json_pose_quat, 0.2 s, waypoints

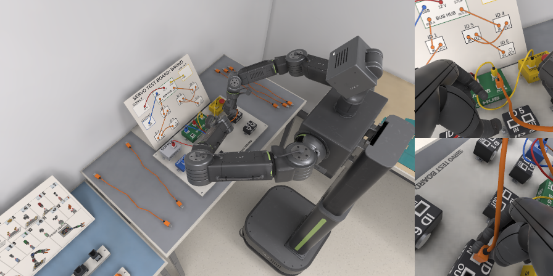R 507 -61 845, -22 -27 -94, -4 96 -27, 0, tips -5 44 98, 16 33 100, 6 39 53, -8 36 47, -18 35 43. L 502 87 934, -1 -45 -89, -99 -9 6, 18, tips 12 -18 104, 13 -61 105, 5 -36 63, -8 -34 55, -18 -33 50. Base. Camera -21 725 2067, 37 -40 -84, -75 -66 -2
{"right": {"position": [0.507, -0.061, 0.845], "rotation": [0.111, 0.003, -0.985, 0.135], "gripper": 0.000, "thumb": [-0.005, 0.044, 0.098], "index": [0.016, 0.033, 0.100], "middle": [0.006, 0.039, 0.053], "ring": [-0.008, 0.036, 0.047], "little": [-0.018, 0.035, 0.043]}, "left": {"position": [0.502, 0.087, 0.934], "rotation": [0.175, 0.722, -0.652, 0.151], "gripper": 0.018, "thumb": [0.012, -0.018, 0.104], "index": [0.013, -0.061, 0.105], "middle": [0.005, -0.036, 0.063], "ring": [-0.008, -0.034, 0.055], "little": [-0.018, -0.033, 0.050]}, "base": [0.000, 0.000, 0.000]}

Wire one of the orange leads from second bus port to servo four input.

{"right": {"position": [0.506, -0.062, 0.836], "rotation": [0.112, 0.003, -0.984, 0.135], "thumb": [0.013, 0.053, 0.096], "index": [0.017, 0.028, 0.097], "middle": [0.006, 0.037, 0.053], "ring": [-0.008, 0.035, 0.047]}, "left": {"position": [0.502, 0.086, 0.934]}}
